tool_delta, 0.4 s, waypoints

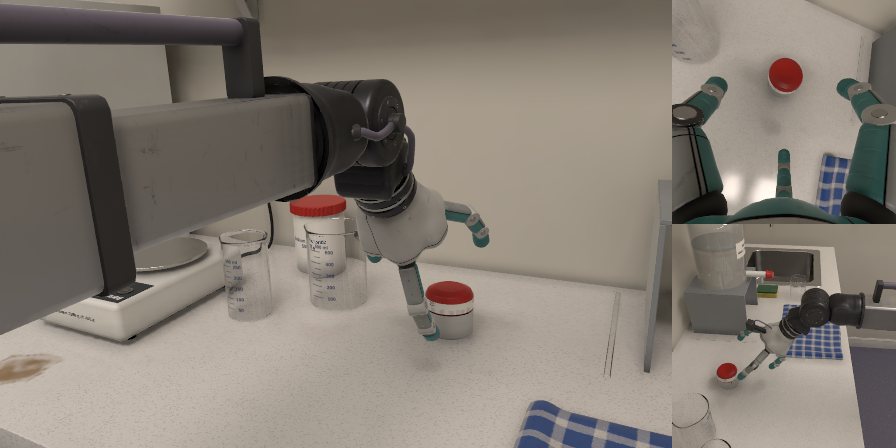R 93 232 597, 34 76 56, 77 12 -63, 129, tips 0 -75 146, 62 36 147, -62 36 147. Camera 342, -1 27 96, 100 5 0

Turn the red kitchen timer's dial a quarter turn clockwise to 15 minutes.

R488502467502512500513t500493500i509505500m491505500
